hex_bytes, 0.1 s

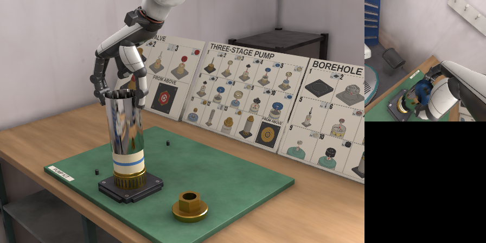R -155 339 1040, 1 100 -2, -85 2 53, 77, tips 21 17 177, 34 115 178, 9 116 177, -14 60 80, -31 59 72. Base. Camera 594, -1 36 93, 100 4 0

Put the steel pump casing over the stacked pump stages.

8017FE8258008008008AD800800800800800800800800800800800800800800800800800800
